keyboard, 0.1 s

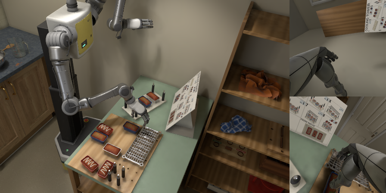R 43 1132 1072, 2 100 4, 87 0 -49, 82, tips 11 2 134, 25 101 136, 7 100 136, -12 101 131. L 42 730 1573, 53 37 76, -84 36 42, 104, tips 9 10 133, 25 -112 135, 6 -113 135, -11 -113 131. Camera 1245, 4 66 75, 100 -7 0

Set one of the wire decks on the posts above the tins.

R> d5 f7 s21 q1 z17 thumb -1 -3 0 index 0 3 0 middle 0 4 0 ring 0 3 0
